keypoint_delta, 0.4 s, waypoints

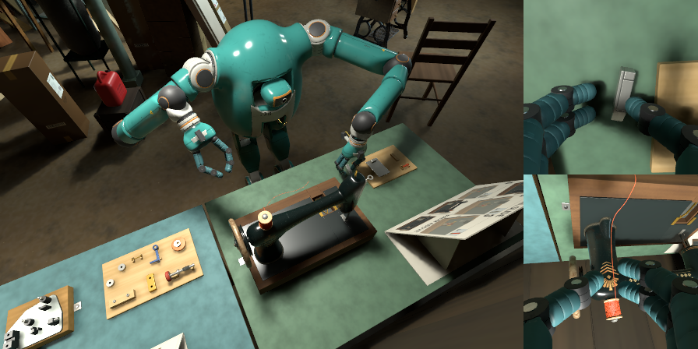R -145 600 462, 50 71 -50, 79 -13 60, 12, tips 0 -15 145, 12 14 146, -12 14 146. L 290 837 634, -2 100 -2, 95 2 32, 26, tips 0 22 145, 12 -21 146, -12 -21 146. Base. Camera 867, -5 80 59, 100 6 0

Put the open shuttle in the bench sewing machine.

R500500500504499503496501497t500500500i500500500m500500500 L516495506505500500494500504t500500500i500500500m500500500 B500500500
